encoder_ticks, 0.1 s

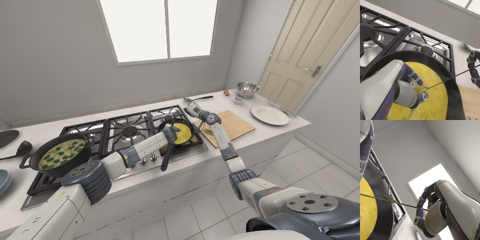R joints 27 21 3 79 -115 34 112, 741 -325 132, 77 0 -64, 56 50 66, 0, tips 16 36 106, 20 48 107, 6 45 63, -10 43 56, -22 42 51. L joints 65 -8 -87 58 19 -51 137, 665 -224 72, 27 -73 -63, -86 -48 18, 7, tips 15 -31 124, 15 -64 125, 6 -43 74, -10 -40 66, -21 -39 60. Torso joints 807. Base. Camera 130 -31 613, 72 -28 -63, -37 -93 0
2353,2284,2082,2948,743,2438,3325,0,16,36,106,20,48,107,6,45,63,-10,43,56,-22,42,51,2789,1957,1062,2706,2265,1473,3611,7,15,-31,124,15,-64,125,6,-43,74,-10,-40,66,-21,-39,60,807,0,0,2048

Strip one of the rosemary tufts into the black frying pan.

2353,2284,2082,2948,743,2438,3326,0,18,41,103,21,43,103,7,45,63,-10,43,56,-21,41,51,2789,1958,1062,2706,2265,1473,3611,1,15,-36,124,15,-59,125,6,-44,73,-10,-40,65,-21,-39,59,807,0,0,2048
